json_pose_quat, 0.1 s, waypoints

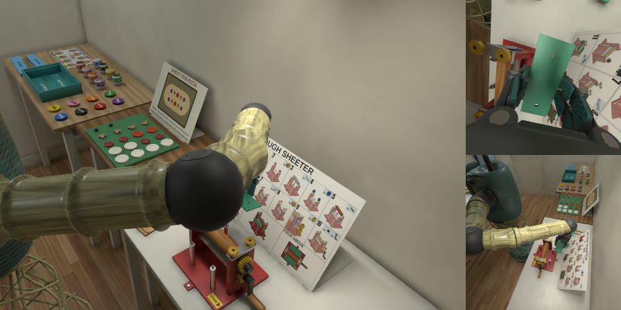R 732 -146 199, -17 -3 -99, 96 21 -17, 55. Base. Camera 341 -882 913, 36 73 -58, 91 -42 3
{"arm": {"position": [0.732, -0.146, 0.199], "rotation": [0.055, -0.627, -0.774, 0.066], "gripper": 0.055}, "base": [0.000, 0.000, 0.000]}

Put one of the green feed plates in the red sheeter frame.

{"arm": {"position": [0.711, -0.214, 0.169], "rotation": [0.048, -0.635, -0.769, 0.062], "gripper": 0.040}}
